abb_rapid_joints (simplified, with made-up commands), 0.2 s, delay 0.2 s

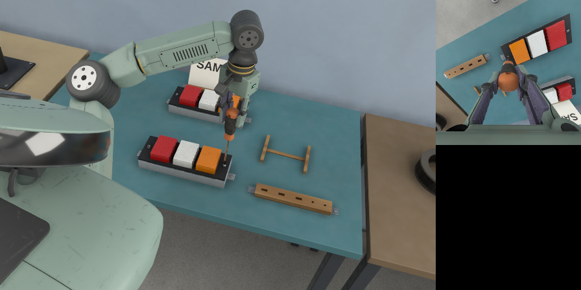R joints -39 116 68 89 63 110 132, 687 -99 228, 0 0 -100, 21 98 0, 31. Torso joints 609. Base. Camera -64 -344 894, 67 25 -70, 43 -90 10
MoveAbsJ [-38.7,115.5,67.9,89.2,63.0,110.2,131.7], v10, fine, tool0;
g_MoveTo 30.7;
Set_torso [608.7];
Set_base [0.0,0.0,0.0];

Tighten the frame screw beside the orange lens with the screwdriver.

MoveAbsJ [-41.2,119.8,71.4,89.6,59.0,106.4,78.1], v100, fine, tool0;
g_MoveTo 0.0;
Set_base [0.2,-0.1,0.0];
